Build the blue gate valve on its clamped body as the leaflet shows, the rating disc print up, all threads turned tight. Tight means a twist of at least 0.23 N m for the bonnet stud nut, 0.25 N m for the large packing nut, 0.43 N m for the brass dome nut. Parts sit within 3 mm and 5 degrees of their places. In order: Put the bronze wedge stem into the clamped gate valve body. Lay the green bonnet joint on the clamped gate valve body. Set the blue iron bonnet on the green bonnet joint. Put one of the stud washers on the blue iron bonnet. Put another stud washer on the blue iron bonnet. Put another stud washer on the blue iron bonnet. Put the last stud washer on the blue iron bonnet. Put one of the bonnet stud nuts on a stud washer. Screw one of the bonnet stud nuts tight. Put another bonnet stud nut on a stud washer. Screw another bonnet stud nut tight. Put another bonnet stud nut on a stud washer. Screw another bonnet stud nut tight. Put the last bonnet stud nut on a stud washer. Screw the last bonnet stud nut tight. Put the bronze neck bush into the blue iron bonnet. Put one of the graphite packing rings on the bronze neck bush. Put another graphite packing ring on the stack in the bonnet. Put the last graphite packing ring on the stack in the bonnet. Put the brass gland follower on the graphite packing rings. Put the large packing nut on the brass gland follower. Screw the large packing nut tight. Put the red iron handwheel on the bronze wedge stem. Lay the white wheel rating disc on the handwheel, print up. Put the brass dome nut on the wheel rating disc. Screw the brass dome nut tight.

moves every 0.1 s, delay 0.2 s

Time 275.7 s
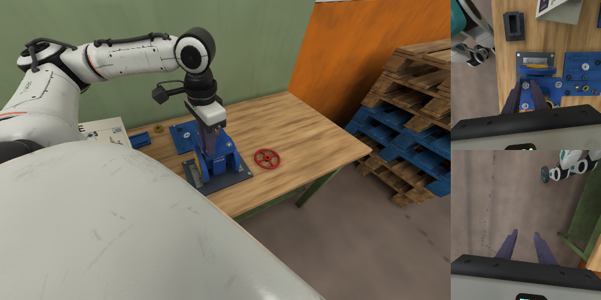C549 R665551199500600500455500589046e602490158 L487586330500600501436499577026e413528334 E540549

L500500500500447499500
L500500499500446499500
L500500499500446500500
L500500500500447500500
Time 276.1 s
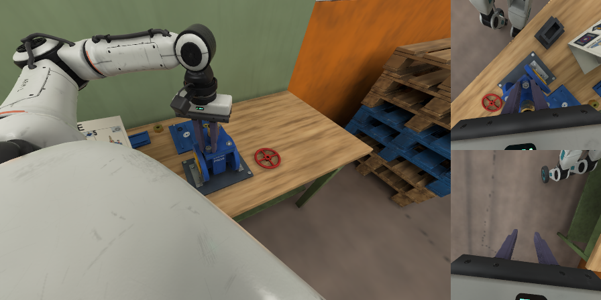C549 R665550199500600500455500589046e601490159 L487585330500600501400500507026e413527334 E540549

L500500501500451499500e500498499
L500500500500469499500
L500500499500488500500
hold
